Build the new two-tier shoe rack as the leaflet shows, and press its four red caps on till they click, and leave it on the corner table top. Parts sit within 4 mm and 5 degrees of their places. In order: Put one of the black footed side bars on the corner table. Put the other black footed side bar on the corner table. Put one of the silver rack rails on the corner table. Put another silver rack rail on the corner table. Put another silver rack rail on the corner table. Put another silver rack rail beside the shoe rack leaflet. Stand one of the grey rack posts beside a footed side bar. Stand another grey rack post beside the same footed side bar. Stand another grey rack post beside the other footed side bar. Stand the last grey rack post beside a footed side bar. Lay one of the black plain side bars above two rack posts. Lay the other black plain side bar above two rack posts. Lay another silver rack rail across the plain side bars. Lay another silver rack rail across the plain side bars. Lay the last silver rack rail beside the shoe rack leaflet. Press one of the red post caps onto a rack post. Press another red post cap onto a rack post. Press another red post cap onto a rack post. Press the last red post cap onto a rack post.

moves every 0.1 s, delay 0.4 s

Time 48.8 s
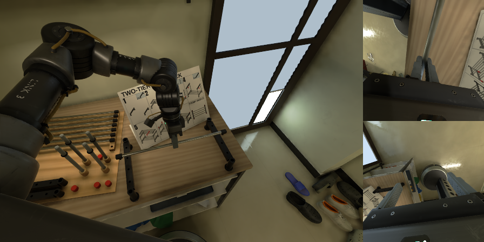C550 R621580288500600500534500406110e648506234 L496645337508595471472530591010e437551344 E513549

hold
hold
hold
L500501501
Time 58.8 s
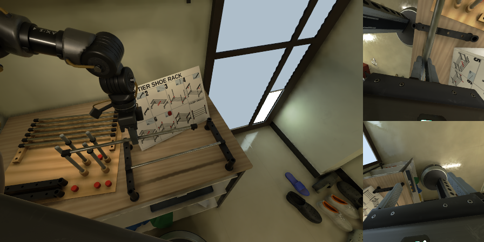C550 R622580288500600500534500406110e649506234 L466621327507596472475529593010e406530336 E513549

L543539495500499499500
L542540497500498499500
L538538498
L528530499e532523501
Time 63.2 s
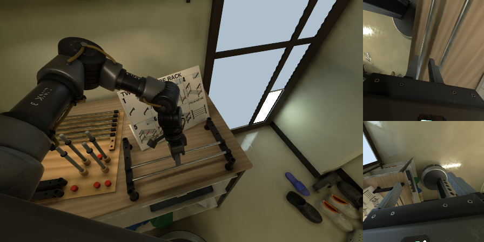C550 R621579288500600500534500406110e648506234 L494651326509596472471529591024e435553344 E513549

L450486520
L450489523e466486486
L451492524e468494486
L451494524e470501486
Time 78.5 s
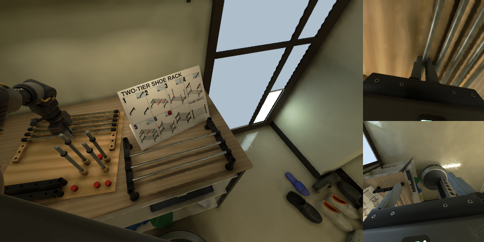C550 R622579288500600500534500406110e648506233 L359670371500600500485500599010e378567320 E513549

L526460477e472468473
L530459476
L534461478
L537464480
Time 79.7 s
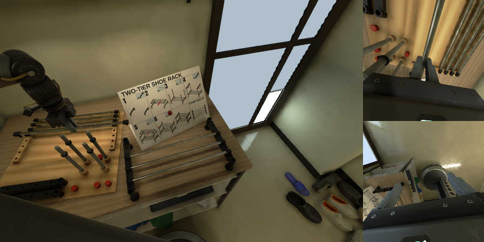C550 R622579288500600500534500406110e649506234 L393633354500600501485499599010e363545306 E513549

L553507508
L553511509
L553513509500498500500
L553514508500497500500e543506528
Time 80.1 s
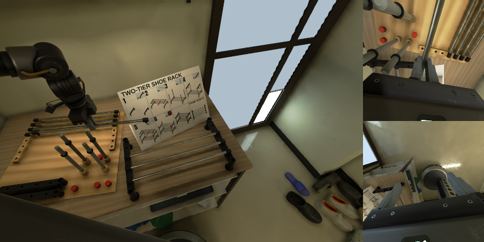C550 R622579288500600500534500406110e648506233 L416631354500600500485500599010e375541319 E513549

L552515508501496500500e545508525
L552516508501496499500e546509522
L551516507500495499500
L551516507500495499500
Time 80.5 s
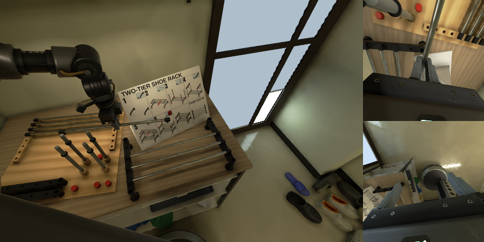C550 R622579288500600500534500406110e649506234 L438636358500600500483500599010e393543332 E513549

L551517505500496500500
L551517504501496500500
L550517502501496500500
L547517501
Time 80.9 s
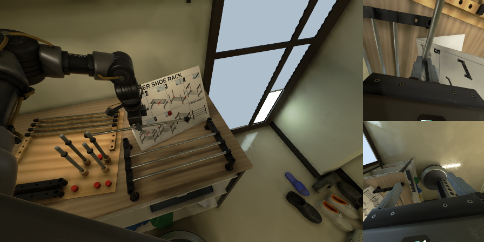C550 R621580288500600500534500406110e649506234 L460643361500600500476500597010e412549340 E513549

L535514500500499500500
L522511499
L509506499
L502502500
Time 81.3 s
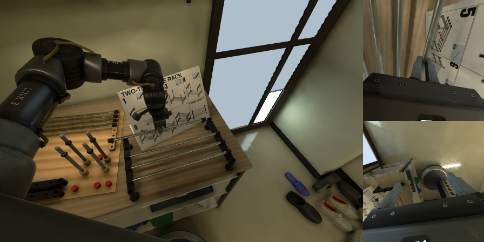C550 R621580288500600500534500406110e648506234 L481650363500600500471500596010e433556344 E513549

hold
hold
hold
L500500500499500499500
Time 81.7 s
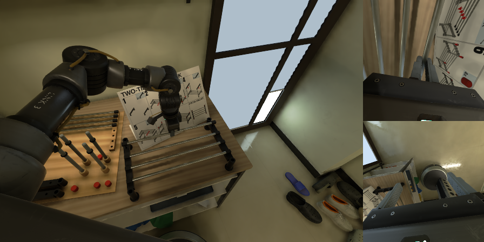C550 R621580288500600500534500406110e648506234 L490654363500600500470500595010e439558344 E513549

L500502500497500498500
L499503500496500498500
L499504500
L499504500
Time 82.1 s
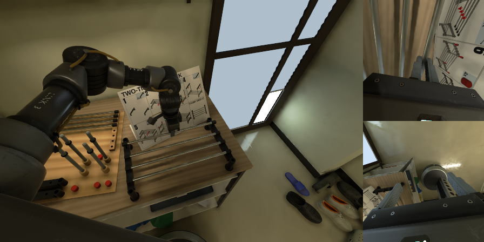C550 R621580288500600500534500406110e649506234 L490654363500600500470500595010e438558344 E513549

L500505500e502501500
L500505500e502501500
L500504500e502500500
L500504500
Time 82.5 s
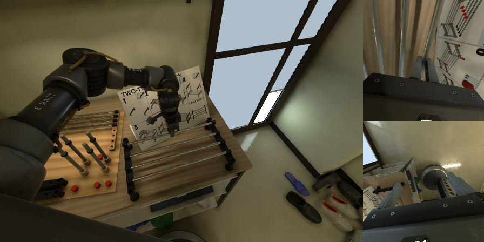C550 R622580288500600500534500406110e649506233 L490656363502600496470505595010e438560344 E513549

L500505500
L500505500
L500505500
hold
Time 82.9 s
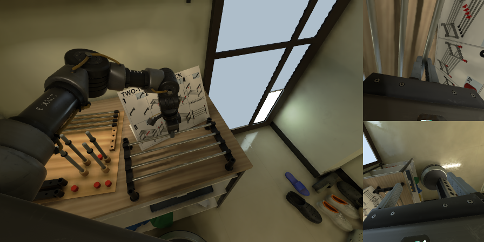C550 R621580288500600500534500406110e648506234 L489658363502600496470504595010e439560344 E513549

L500502499
hold
hold
L500501500500500500513
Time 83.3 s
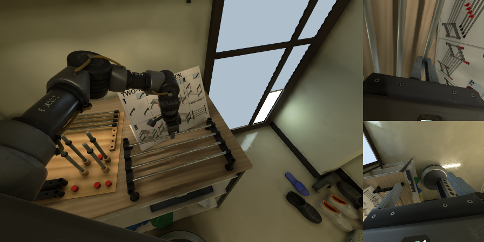C550 R621580288500600500534500406110e649506234 L490660363502600496470505595010e440562344 E513549

hold
hold
hold
hold
hold
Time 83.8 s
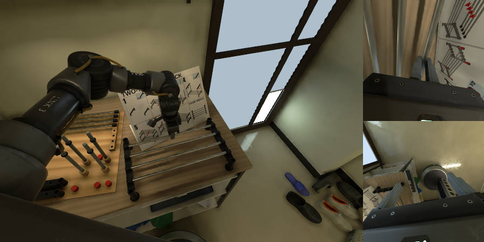C550 R622580288500600500534500406110e649506234 L490660363502600496470504595020e440562344 E513549

L500496500
L499492500
L499486500
L497482500500500500508
L488479497
L476478492500502499500
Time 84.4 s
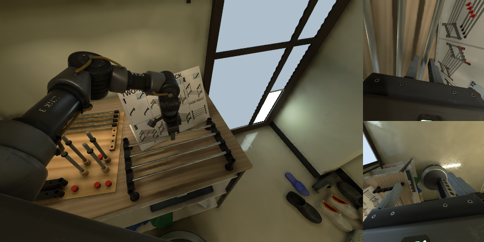C550 R622580288500600500534500406110e649506234 L490660363502600496470504595023e440562344 E513549

L466475488501506496500
L461472485501510494500
L459469483501513494500
L461469482501513493500e442477483
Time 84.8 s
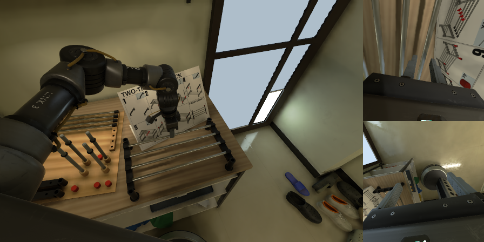C550 R621580288500600500534500406110e648506234 L486652362502600496470504595031e431555344 E513549

L461470482500513493500e442480478
L460471483500513494500e444484474
L458473483500513494500e445489470
L457473485501513493500e447489466
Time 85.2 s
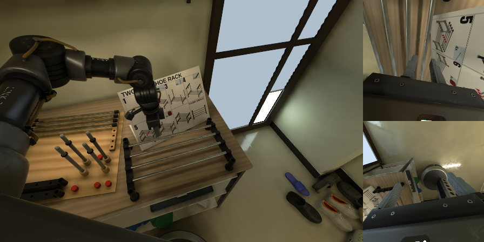C550 R622580288500600500534500406110e649506234 L471640356509600498485504599031e408547339 E513549

L454477485501513493500
L454478485501512494500
L454479485500510495500
L454480486500507496500
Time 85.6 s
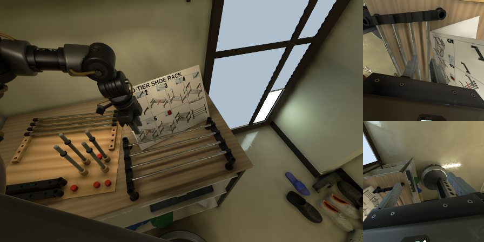C550 R621579288500600500534500406110e648506234 L453627349519598497504503600031e384541326 E513549

L454483488500504498500
L455486489
L465492491
L478498494
